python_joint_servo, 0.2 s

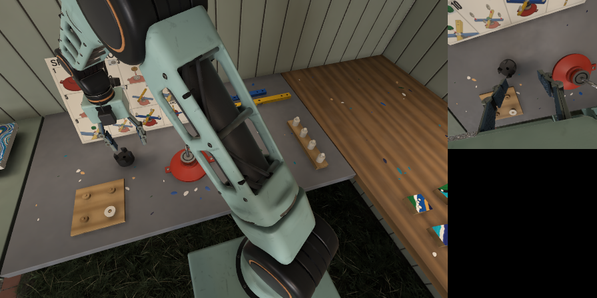R joints -32 35 2 91 -1 55 34, 479 290 114, -1 0 -100, 0 -100 0, 78. Torso joints 370. Base. Camera -9 115 647, 57 -16 -81, -28 -96 0
arm.servo_j([-0.553, 0.607, 0.027, 1.589, -0.016, 0.957, 0.588])
arm.gripper.move(0.078)
torso.move(0.370)
base.move(0.000, 0.000, 0.000)

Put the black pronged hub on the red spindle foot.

arm.servo_j([-0.594, 0.707, 0.030, 1.459, -0.019, 0.975, 0.631])
